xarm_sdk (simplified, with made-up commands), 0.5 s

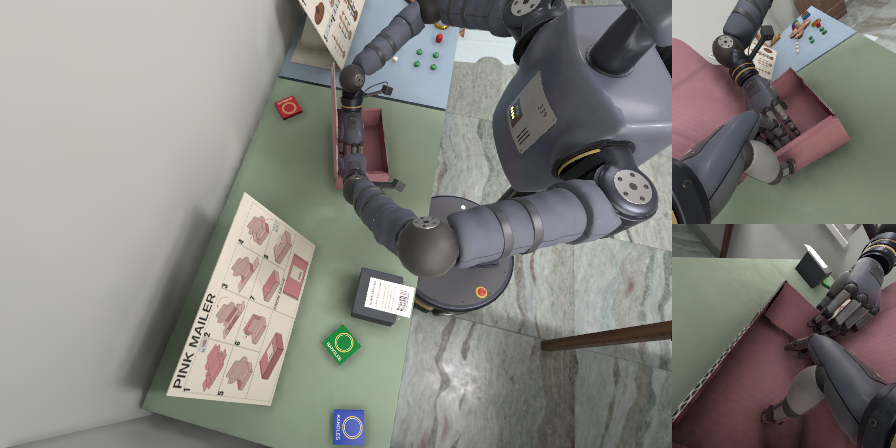R 443 -179 14, 1 0 -100, 2 100 0, 96, tips 16 -9 123, 21 106 124, 2 119 124, -13 107 122, -28 104 103. L 451 -56 61, 0 -18 -98, 2 98 -18, 23, tips 15 -29 124, 21 -67 125, 4 -67 125, -12 -65 122, -28 -63 109. Base. Camera 546 470 973, -3 -38 -92, -100 6 1
right.set_servo_cartesian([442.9, -179.2, 14.1, 179.9, 0.8, 179.1])
right.set_gripper_position(850)
right.move_thumb(16.1, -8.7, 123.1)
right.move_index(21.4, 106.2, 124.0)
right.move_middle(2.3, 119.2, 123.8)
right.move_ring(-12.7, 106.9, 121.6)
right.move_little(-28.0, 103.6, 102.7)
left.set_servo_cartesian([451.1, -56.0, 61.2, -169.9, 0.2, 178.9])
left.set_gripper_position(206)
left.move_thumb(15.3, -28.6, 123.9)
left.move_index(21.0, -66.7, 125.2)
left.move_middle(4.2, -66.9, 125.0)
left.move_ring(-12.3, -64.7, 122.0)
left.move_little(-27.7, -63.3, 109.5)
base.move(0.0, 0.0, 0.0)

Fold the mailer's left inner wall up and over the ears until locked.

right.set_servo_cartesian([440.3, -182.9, -0.7, 180.1, 0.0, 179.3])
right.set_gripper_position(812)
right.move_thumb(16.8, -7.9, 123.3)
right.move_index(21.5, 106.1, 124.0)
right.move_middle(4.1, 109.1, 126.0)
right.move_ring(-12.6, 107.1, 121.6)
right.move_little(-28.4, 104.8, 101.7)
left.set_servo_cartesian([453.6, -56.3, 59.0, -169.9, 0.1, 179.1])
left.set_gripper_position(261)
left.move_thumb(15.3, -24.5, 123.9)
left.move_index(21.1, -69.7, 125.2)
left.move_middle(4.1, -68.9, 125.0)
left.move_ring(-12.3, -69.1, 121.2)
left.move_little(-27.7, -71.3, 109.5)
